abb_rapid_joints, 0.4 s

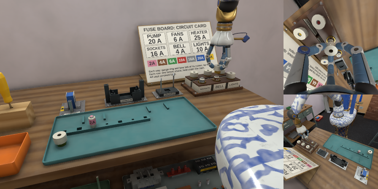R joints 12 45 -3 80 3 55 -139, 591 -135 120, 0 1 -100, -54 84 1, 31, tips 0 -22 146, 20 12 146, -22 12 146. Torso joints 579. Base. Camera -110 384 371, 88 -21 -43, -24 -97 -4
MoveAbsJ [12.4,45.4,-3.1,80.2,3.1,54.7,-139.0], vmax, fine, tool0;
g_MoveTo 30.6;
Set_thumb [0.0,-21.9,146.0];
Set_index [19.7,12.1,145.8];
Set_middle [-21.5,12.5,145.8];
Set_torso [579.3];
Set_base [0.0,0.0,0.0];

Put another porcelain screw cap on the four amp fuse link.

MoveAbsJ [12.4,45.6,-3.1,80.5,3.0,54.1,-139.0], vmax, fine, tool0;
g_MoveTo 15.9;
Set_thumb [0.0,-3.5,137.0];
Set_index [-3.2,-2.5,131.9];
Set_middle [2.3,-1.1,132.5];
Set_base [0.1,-0.1,0.0];
